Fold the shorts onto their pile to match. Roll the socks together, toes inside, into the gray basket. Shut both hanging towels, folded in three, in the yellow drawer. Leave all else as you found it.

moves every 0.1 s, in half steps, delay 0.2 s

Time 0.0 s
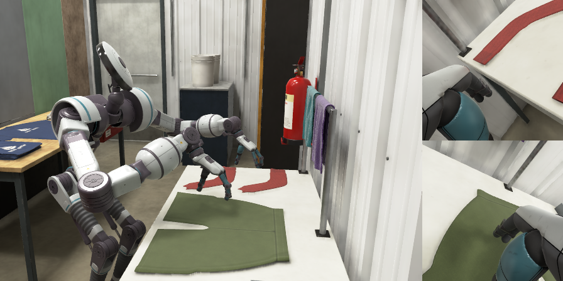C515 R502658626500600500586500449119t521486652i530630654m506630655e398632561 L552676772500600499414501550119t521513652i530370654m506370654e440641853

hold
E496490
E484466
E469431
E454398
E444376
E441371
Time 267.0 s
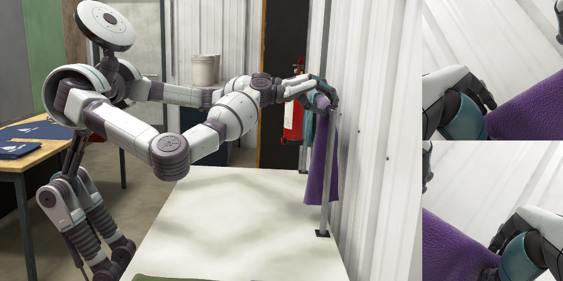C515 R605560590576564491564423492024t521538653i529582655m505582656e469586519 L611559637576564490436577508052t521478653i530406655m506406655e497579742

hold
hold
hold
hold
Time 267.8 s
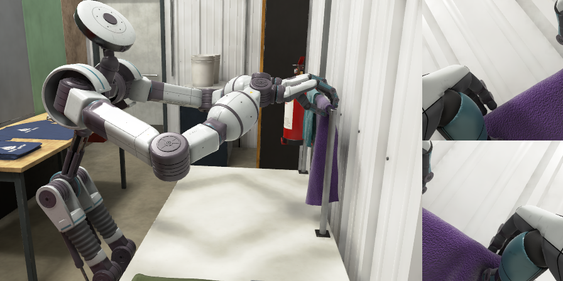C515 R605560590576564491564423492024t521538653i529582655m505582656e469586519 L611559637576564490436577508052t521478653i530406655m506406655e497579742

hold
hold
hold
hold
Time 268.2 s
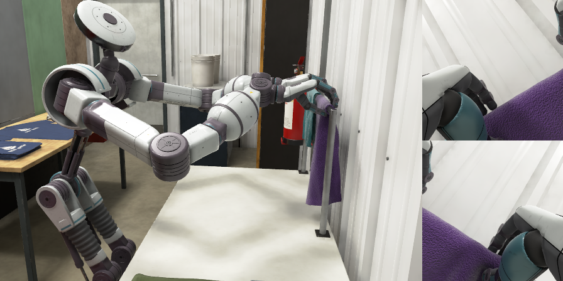C515 R605560590576564491564423492024t521538653i529582655m505582656e469586519 L611559637576564490436577508052t521478653i530406655m506406655e497579742

hold
hold
hold
hold
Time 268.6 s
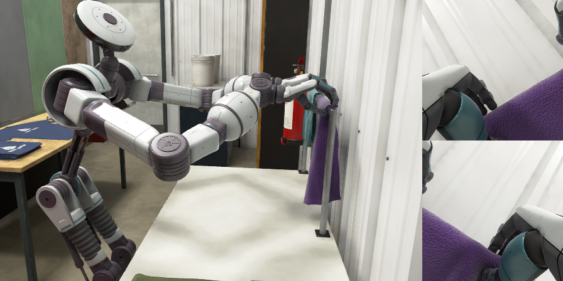C515 R605560590576564491564423492024t521538653i529582655m505582656e469586519 L611559637576564490436577508052t521478653i530406655m506406655e497579742

hold
hold
hold
hold
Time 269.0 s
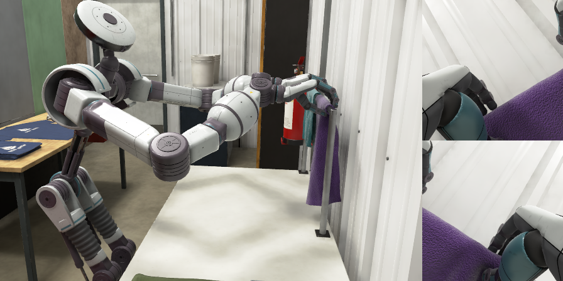C515 R605560590576564491564423492024t521538653i529582655m505582656e469586519 L611559637576564490436577508052t521478653i530406655m506406655e497579742

hold
hold
hold
hold
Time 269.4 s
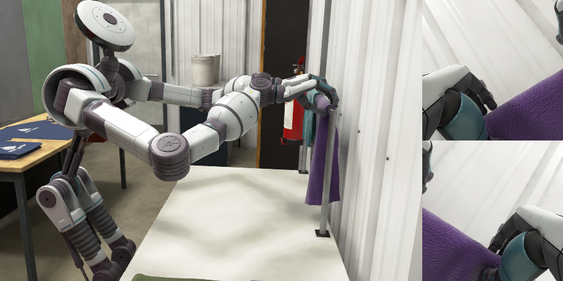C515 R605560590576564491564423492024t521538653i529582655m505582656e469586519 L611559637576564490436577508052t521478653i530406655m506406655e497579742

hold
hold
hold
hold
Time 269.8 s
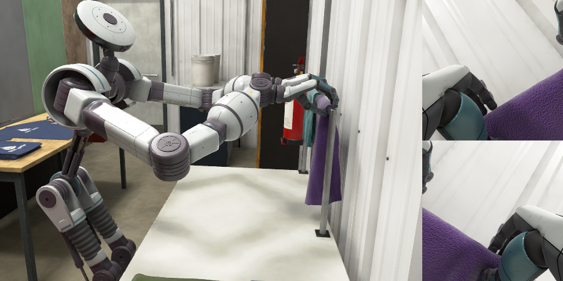C515 R605560590576564491564423492024t521538653i529582655m505582656e469586519 L611559637576564490436577508052t521478653i530406655m506406655e497579742

hold
hold
hold
hold
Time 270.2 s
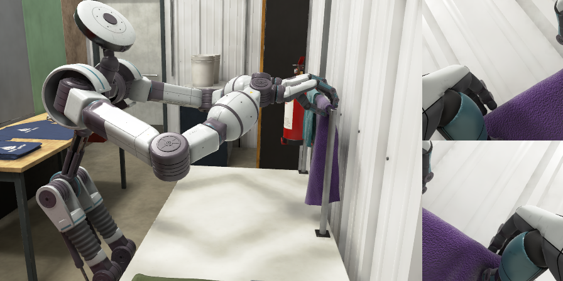C515 R605560590576564491564423492024t521538653i529582655m505582656e469586519 L611559637576564490436577508052t521478653i530406655m506406655e497579742

hold
hold
hold
hold
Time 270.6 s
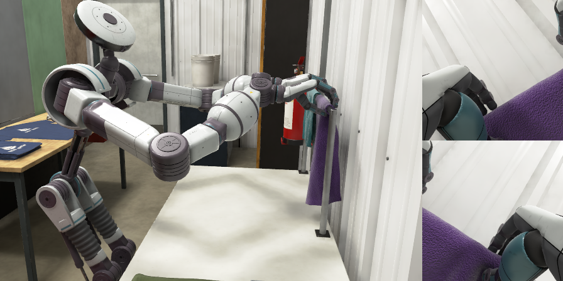C515 R605560590576564491564423492024t521538653i529582655m505582656e469586519 L611559637576564490436577508052t521478653i530406655m506406655e497579742

hold
hold
L491490501
L481480500
L472474501
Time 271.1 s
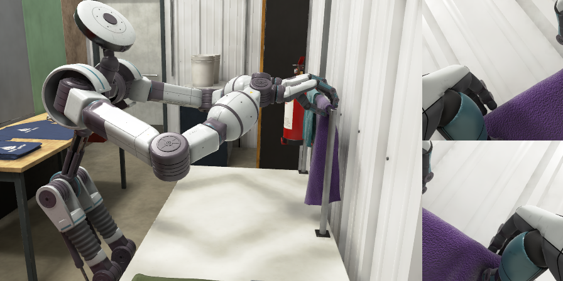C515 R605560590576564491564423492024t521538653i529582655m505582656e469586519 L611559637576564490436577508052t521478653i530406655m506406655e497579742

L466482503t500498500i500502500m500502500e495488515
L454496503t500495500i500506500m500505500e491494523
L447508506m500505500
L453520504t500496500i500506500m500505500
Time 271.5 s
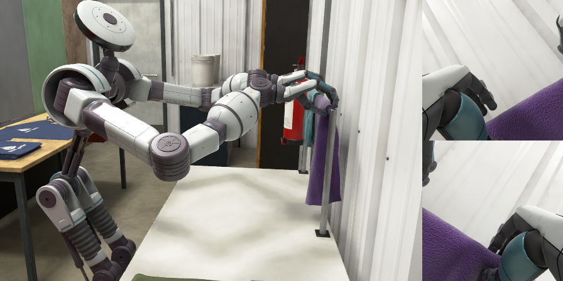C515 R605560590576564491564423492024t521538653i529582655m505582656e469586519 L606555637576564490437577508051t522478653i530406655m506406655e496578743

L468524506t500496500i500504500m500505500
L487534501
L497536499t499500500i500502500m500501500
L503540498t500496499i500504499m500502499e494514502
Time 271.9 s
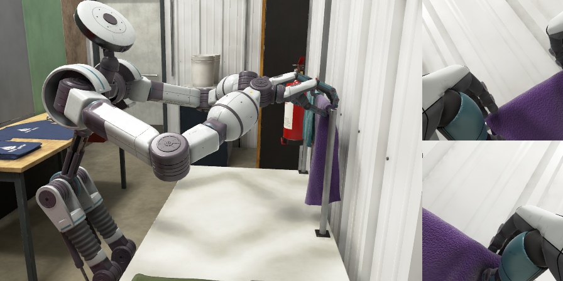C515 R605560590576564491564423492024t521538653i529582655m505582656e470586519 L597558639576564490437577508038t522473653i530414655m506413655e493580748

L506536498t500498500i500500499m501500500
L513520499i500499500m501500500
L517508496m500499500
L518494498
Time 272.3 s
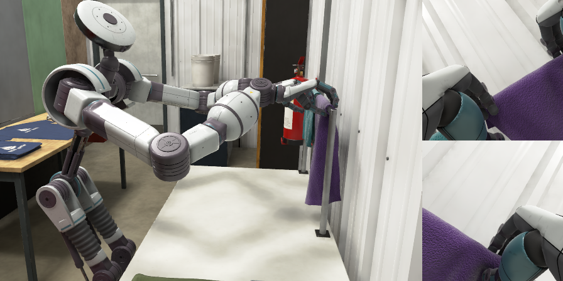C515 R605560590576564491564423492024t521538653i529582655m505582656e469586519 L597565639576564490437577508032t522469653i530417654m506415654e492583748

L515492498
L507490500
L500488500
L498488501
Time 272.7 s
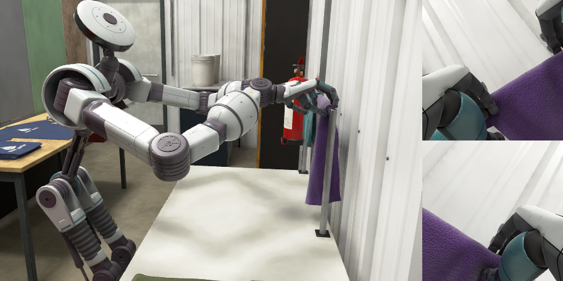C515 R605560590576564491564423492024t521538653i529582655m505582656e469586519 L601566638576564490436577508033t522469653i530415655m506415654e493583747

L500486500i500499500m500499501
L500486500m500499501
L502484499
L504486500
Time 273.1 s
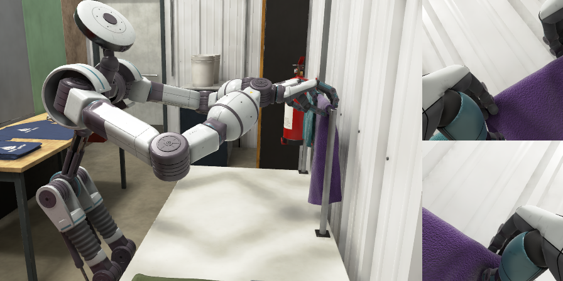C515 R605560590576564491564423492024t521538653i529582655m505582656e469586519 L601564638576564490436577508033t522469653i530416654m506415654e493582747

L506486498
L507490500e504488500
L509492499
L511494498i500498500
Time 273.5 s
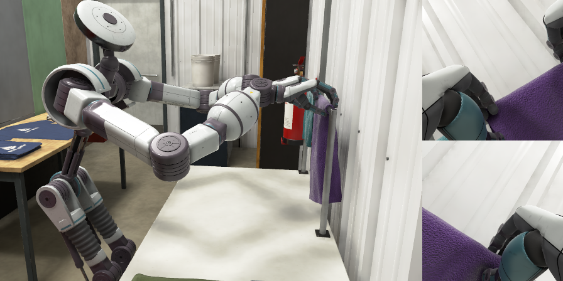C515 R605560590576564491564423492024t521538653i529582655m505582656e469586519 L601561638576564490436577508033t522469653i530416654m506415655e494581746

L512492497i500498501
L513494499m500498501
L513498499
L513500499
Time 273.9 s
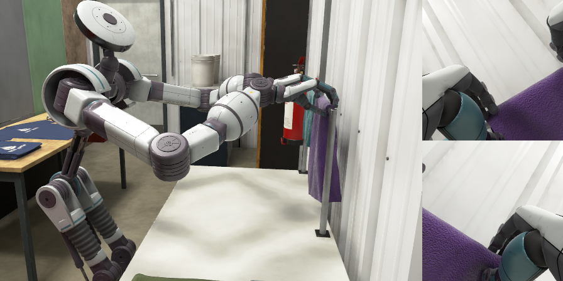C515 R605560590576564491564423492024t521538653i529582655m505582656e470586519 L603559638576564490437577508034t522469653i530414655m506415654e495579745

L515500498
L515502498
L514504496i501500499
L512506497i501501499m500501499
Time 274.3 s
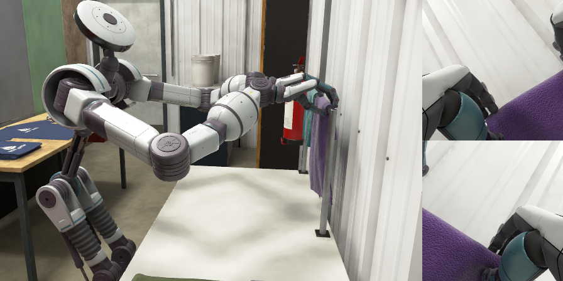C515 R605560590576564491564423492024t521538653i529582655m505582656e470586519 L606558638576564490437577508035t522469653i530414655m506413655e495579744

L513510499
L512512500m500502499
L511512498i499502500
L506510498t500497500i499501500m500502500
